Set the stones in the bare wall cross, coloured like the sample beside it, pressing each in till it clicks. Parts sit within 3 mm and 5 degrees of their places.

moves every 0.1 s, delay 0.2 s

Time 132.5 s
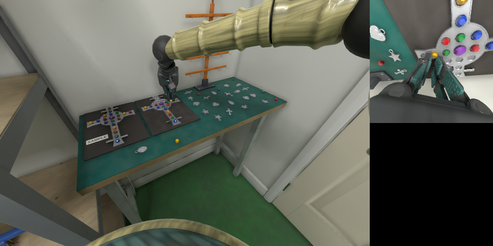C540 R483586405500594534400499502011e573503311

hold
hold
R500498500500500500510
R500498500500500500508
hold
hold
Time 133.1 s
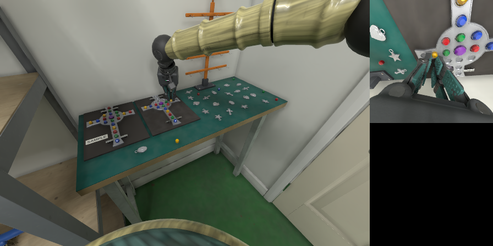C540 R483585404500594534400500502012e573503310

R500500500
Re497497498
hold
hold
hold
R501494500
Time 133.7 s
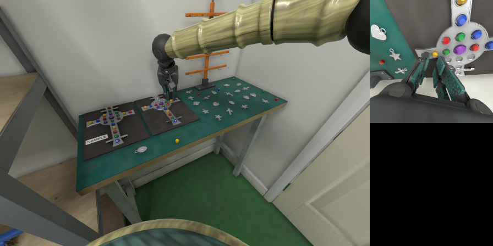C540 R483585405500594534400500502019e572502309

R503486501501499499500
R515482506502497499500
R528482511504493500500
R540488515506491501500
R546495516507489501500
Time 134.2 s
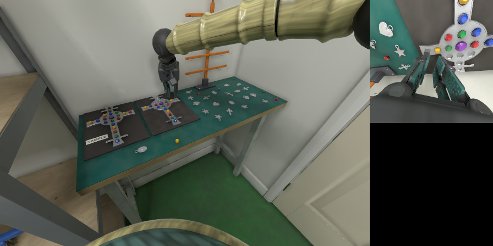C540 R486580406501594535400501500019e575500308

R548501518507488501500e547511491
R547506518507488501500
R538510519507488501500
R527513519507489502500
R515511517506490502500
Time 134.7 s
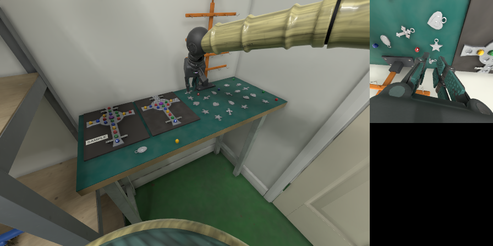C540 R510578415491588546402500479019e598506303

R506507512505491502500
R501503506503495501500
R500501502
hold
hold
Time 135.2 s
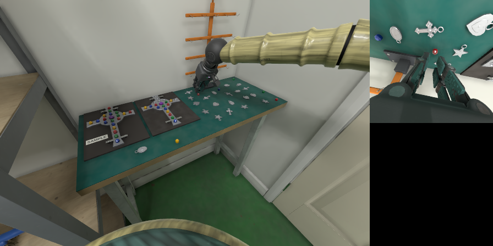C540 R518583422479583551407500463019e609516304

hold
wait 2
R499504501
R498507502
R498508503
R498507502
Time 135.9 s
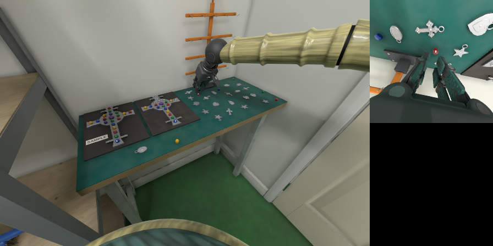C540 R518583423480583552407500463020e609516305

R499505501
hold
R500500500
hold
hold
